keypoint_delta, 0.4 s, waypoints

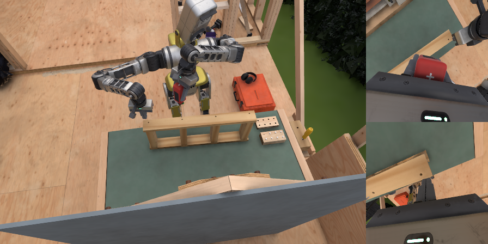R -240 1017 661, 0 100 0, -100 0 7, 0. L -53 846 659, -26 93 -28, -74 0 68, 42. Base. Camera 1317, -3 85 52, 100 4 0

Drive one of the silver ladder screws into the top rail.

R501500501503500498493500499 L503520500516500485484500515 B500500500
